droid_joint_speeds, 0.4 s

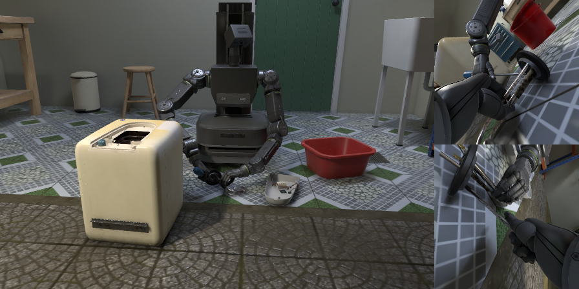R joints 57 35 -87 73 74 -29 -54, 589 -149 64, 41 -19 -89, 17 98 -13, 0, tips 52 82 65, 19 39 46, 5 26 53, -9 23 52, -24 35 62. L joints 28 11 -47 56 108 -39 -97, 514 -41 28, 20 -48 -85, -22 83 -52, 0, tips 14 -32 103, 17 -47 105, 4 -42 104, -10 -39 102, -23 -45 91. Torso joints 48. Base. Camera 2111 3 779, -95 -5 -31, -5 100 0

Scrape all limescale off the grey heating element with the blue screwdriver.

[0.08, 0.13, 0.03, 0.23, -0.07, -0.13, 0.14, 1.00, 0.000, 0.000, 0.000, 0.000, 0.000, 0.000, 0.000, 0.000, 0.000, 0.000, 0.000, 0.000, 0.000, 0.000, 0.000, 0.00, 0.00, 0.00, 0.00, 0.00, 0.00, 0.00, 1.00, 0.000, 0.000, 0.000, 0.000, 0.000, 0.000, 0.000, 0.000, 0.000, 0.000, 0.000, 0.000, 0.000, 0.000, 0.000, 0.000, 0.000, 0.000, 0.000]
